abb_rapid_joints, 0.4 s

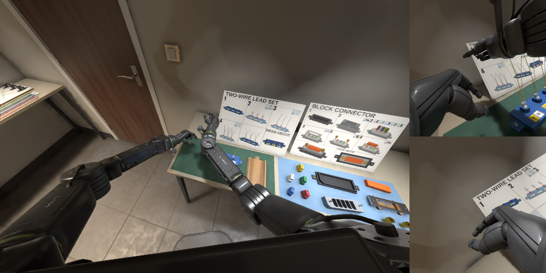R joints 24 -2 -28 67 -81 -41 165, 685 -82 195, 92 36 -16, 39 -90 22, 1, tips 13 29 105, 13 49 106, 5 37 62, -9 34 55, -18 33 50. L joints 53 23 -86 56 -4 24 92, 594 -3 97, 3 -69 -73, -73 48 -48, 8, tips 13 -24 105, 13 -54 105, 5 -37 62, -8 -34 55, -18 -33 50. Torso joints 831. Base. Camera 131 -8 696, 63 -7 -77, -11 -99 0
T_ROB_R: MoveAbsJ [24.4,-1.5,-28.4,67.4,-80.6,-41.3,164.9], vmax, fine, tool0;
T_ROB_R: g_MoveTo 1.4;
T_ROB_R: Set_thumb [12.6,28.9,104.7];
T_ROB_R: Set_index [13.4,49.1,105.8];
T_ROB_R: Set_middle [5.4,36.7,62.3];
T_ROB_R: Set_ring [-8.6,33.5,55.3];
T_ROB_R: Set_little [-18.4,33.2,49.7];
T_ROB_L: MoveAbsJ [53.1,23.3,-85.6,56.4,-4.0,24.2,91.5], vmax, fine, tool0;
T_ROB_L: g_MoveTo 8.4;
T_ROB_L: Set_thumb [12.6,-24.2,104.8];
T_ROB_L: Set_index [12.9,-53.5,105.3];
T_ROB_L: Set_middle [5.2,-36.9,62.2];
T_ROB_L: Set_ring [-8.3,-34.2,55.4];
T_ROB_L: Set_little [-17.8,-33.0,50.0];
Set_torso [830.8];
Set_base [0.0,0.0,0.0];

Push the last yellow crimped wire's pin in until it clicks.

T_ROB_R: MoveAbsJ [24.9,-1.2,-28.9,65.2,-81.7,-41.1,167.5], vmax, fine, tool0;
T_ROB_R: g_MoveTo 1.5;
T_ROB_R: Set_thumb [12.6,29.1,104.0];
T_ROB_R: Set_index [13.4,49.0,105.8];
T_ROB_R: Set_middle [5.4,36.7,62.4];
T_ROB_R: Set_ring [-8.6,33.6,55.4];
T_ROB_R: Set_little [-17.4,33.2,49.3];
T_ROB_L: MoveAbsJ [53.1,23.2,-85.6,56.2,-4.0,24.3,91.5], vmax, fine, tool0;
T_ROB_L: g_MoveTo 8.6;
T_ROB_L: Set_thumb [13.3,-24.4,104.9];
T_ROB_L: Set_index [12.7,-53.9,105.3];
T_ROB_L: Set_middle [5.0,-36.4,61.3];
T_ROB_L: Set_little [-17.7,-33.1,49.6];
Set_base [0.0,-0.1,0.0];
